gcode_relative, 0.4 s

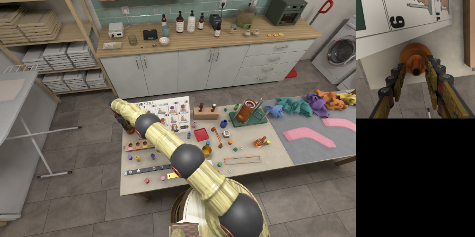R 634 558 878, 0 -1 -100, -100 0 0, 34. Base. Camera 50 198 1893, 53 -2 -85, -3 -100 1

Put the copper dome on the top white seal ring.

G91 G1 X0.0 Y-0.5 Z-6.5
